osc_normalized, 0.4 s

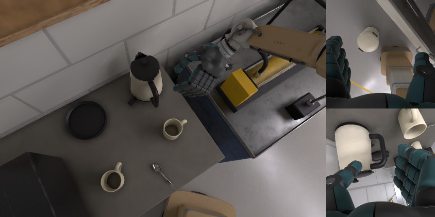R 379 -680 221, 57 41 -72, -39 90 20, 79, tips 0 -58 181, 43 47 184, 14 47 184, -14 47 184, -43 47 184. L 653 242 126, 0 0 -100, 0 -100 0, 156, tips 0 97 180, 43 -93 183, 14 -93 183, -14 -93 183, -43 -93 183. Camera 414 -317 932, 2 -31 -95, -97 -22 5

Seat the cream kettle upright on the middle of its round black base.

[0.103, 0.263, -0.216, -0.068, -0.409, -0.110, 0.33, 0.000, 0.075, 0.000, 0.000, -0.036, 0.001, 0.000, -0.036, 0.001, 0.000, -0.036, 0.001, 0.000, -0.036, 0.001, 0.000, 0.000, 0.000, 0.000, 0.000, 0.000, -1.00, 0.000, 0.000, 0.000, 0.000, 0.000, 0.000, 0.000, 0.000, 0.000, 0.000, 0.000, 0.000, 0.000, 0.000, 0.000]
